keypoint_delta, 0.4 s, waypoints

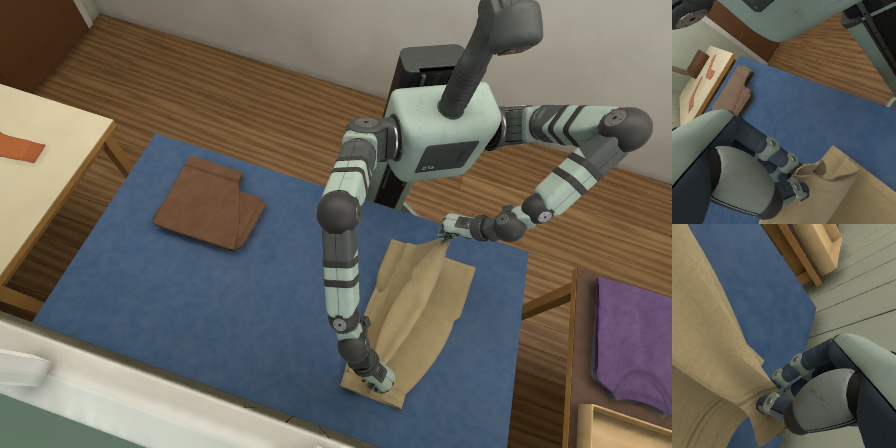R 180 1060 63, -8 99 -11, 87 2 -49, 0, tips 15 32 104, 18 46 105, 3 39 106, -10 38 103. L 382 970 434, -1 100 0, 87 1 -49, 0, tips 9 -27 104, 18 -38 104, 3 -40 106, -11 -39 103. Base. Camera 1175, 7 91 42, 100 -7 0

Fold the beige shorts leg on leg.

R496500500501500500501500500t504538475i497477488m502487491r500500500 L496499501501501499501501499t509459477i497522486m502513491r501501500 B500499500
